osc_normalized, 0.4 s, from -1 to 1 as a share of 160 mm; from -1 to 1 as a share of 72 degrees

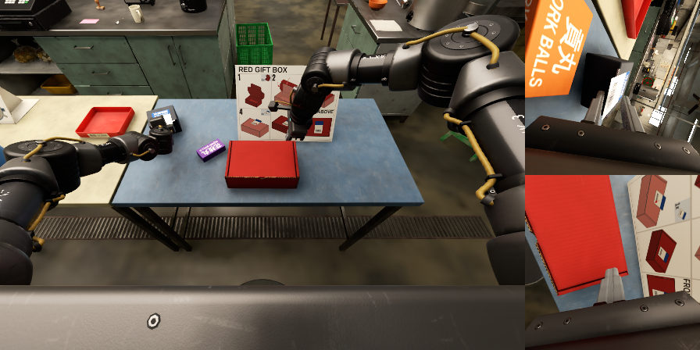R 642 -94 153, 23 14 -96, 97 0 24, 0. L 781 421 83, 84 36 -41, 37 16 91, 30. Base. Head 0 56. Camera 121 0 684, 56 0 -83, 0 -100 0

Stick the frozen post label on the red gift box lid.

[0.000, 0.000, 0.000, 0.000, 0.000, 0.000, 1.00, 0.000, 0.000, 0.000, 0.000, 0.000, 0.000, 1.00, 0.000, 0.000, 0.000, 0.000, 0.000]
